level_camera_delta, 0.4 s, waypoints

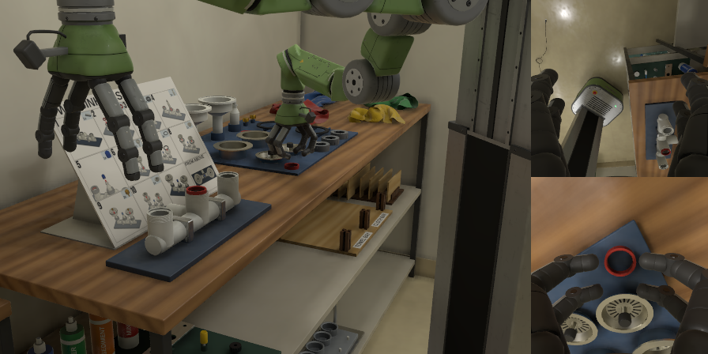R 74 453 1593, 0 100 0, -83 0 -56, 38, tips 18 -27 130, 18 27 131, -18 26 130, -18 -26 131. L -194 194 690, 0 100 0, -82 0 57, 126, tips 18 74 147, 18 -74 147, -18 -74 147, -18 74 147. Base. Camera 492, 0 31 95, 100 0 0

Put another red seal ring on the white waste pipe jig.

R498517500500500500501t500499500i500500500m500500500r500500499 L500500500 B500500500
